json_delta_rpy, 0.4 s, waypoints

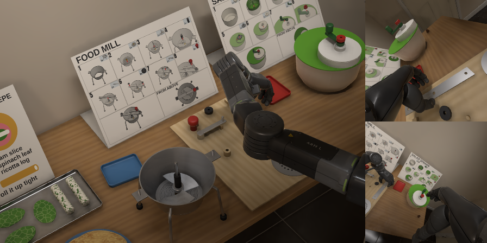R 436 -10 442, 0 0 -100, 100 0 0, 96, tips 15 -12 123, 21 106 124, 4 106 125, -13 107 122, -28 104 102. L 636 229 53, 0 0 -100, -18 98 0, 43, tips 15 -18 125, 21 -75 125, 4 -76 126, -13 -76 121, -27 -78 109. Base. Camera -566 945 1350, 67 -26 -70, -41 -91 -6

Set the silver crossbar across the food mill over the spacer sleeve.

{"right": {"position": {"x": 0.2, "y": 0.2, "z": 0.0}}, "left": {"position": {"x": 0.0, "y": -0.1, "z": -33.9}, "rotation": {"roll": 0.0, "pitch": -0.1, "yaw": 0.1}, "grip": 0.42, "thumb": {"thumb_x": 0.0, "thumb_y": -1.0, "thumb_z": 0.0}, "index": {"index_x": 0.0, "index_y": 1.2, "index_z": 0.0}, "middle": {"middle_x": 0.0, "middle_y": 1.2, "middle_z": -1.0}, "ring": {"ring_x": 0.0, "ring_y": 1.2, "ring_z": 0.0}, "little": {"little_x": 0.0, "little_y": 0.4, "little_z": 0.0}}, "base": {"forward": -0.1, "left": 0.0, "turn_left": 0.0}}
